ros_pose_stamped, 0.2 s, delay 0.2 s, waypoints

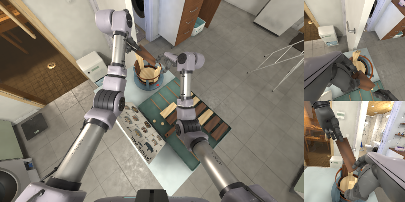R 660 -52 304, -4 51 -86, 92 35 16, 64, tips 15 7 124, 24 86 126, 5 86 125, -11 40 66, -27 37 59. L 722 79 380, -7 -72 -69, -62 -51 60, 10, tips 15 -33 124, 21 -59 125, 5 -58 125, -12 -43 56, -28 -40 50. Base. Head 0 69. Camera 216 0 856, 36 0 -93, 0 -100 0
right_pose: {position: {x: 0.6601, y: -0.0516, z: 0.3045}, orientation: {x: -0.530, y: -0.805, z: -0.209, w: 0.164}}
right_gripper: {position: 0.0638}
right_thumb: {thumb_x: 0.0146, thumb_y: 0.0074, thumb_z: 0.1244}
right_index: {index_x: 0.0241, index_y: 0.0863, index_z: 0.1256}
right_middle: {middle_x: 0.0050, middle_y: 0.0860, middle_z: 0.1255}
right_ring: {ring_x: -0.0113, ring_y: 0.0400, ring_z: 0.0656}
right_little: {little_x: -0.0270, little_y: 0.0374, little_z: 0.0592}
left_pose: {position: {x: 0.7223, y: 0.0794, z: 0.3801}, orientation: {x: 0.863, y: -0.317, z: 0.097, w: 0.380}}
left_gripper: {position: 0.0102}
left_thumb: {thumb_x: 0.0149, thumb_y: -0.0332, thumb_z: 0.1242}
left_index: {index_x: 0.0215, index_y: -0.0587, index_z: 0.1254}
left_middle: {middle_x: 0.0050, middle_y: -0.0582, middle_z: 0.1250}
left_ring: {ring_x: -0.0118, ring_y: -0.0429, ring_z: 0.0557}
left_little: {little_x: -0.0278, little_y: -0.0404, little_z: 0.0505}
base: {forward: 0.0000, left: 0.0000, turn_left: 0.000}
head: {pan: 0.002, tilt: 1.200}

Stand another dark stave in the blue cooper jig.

right_pose: {position: {x: 0.5867, y: -0.0939, z: 0.2423}, orientation: {x: -0.501, y: -0.842, z: -0.145, w: 0.136}}
right_gripper: {position: 0.0639}
right_thumb: {thumb_x: 0.0146, thumb_y: 0.0072, thumb_z: 0.1244}
right_index: {index_x: 0.0242, index_y: 0.0864, index_z: 0.1256}
right_middle: {middle_x: 0.0050, middle_y: 0.0861, middle_z: 0.1255}
right_ring: {ring_x: -0.0114, ring_y: 0.0400, ring_z: 0.0657}
right_little: {little_x: -0.0271, little_y: 0.0375, little_z: 0.0591}
left_pose: {position: {x: 0.7154, y: 0.0765, z: 0.3858}, orientation: {x: 0.751, y: -0.580, z: 0.079, w: 0.305}}
left_gripper: {position: 0.0000}
left_thumb: {thumb_x: 0.0163, thumb_y: -0.0459, thumb_z: 0.1202}
left_index: {index_x: 0.0215, index_y: -0.0527, index_z: 0.1234}
left_middle: {middle_x: 0.0050, middle_y: -0.0524, middle_z: 0.1224}
left_ring: {ring_x: -0.0115, ring_y: -0.0417, ring_z: 0.0567}
left_little: {little_x: -0.0272, little_y: -0.0388, little_z: 0.0520}
base: {forward: 0.0002, left: -0.0002, turn_left: 0.000}
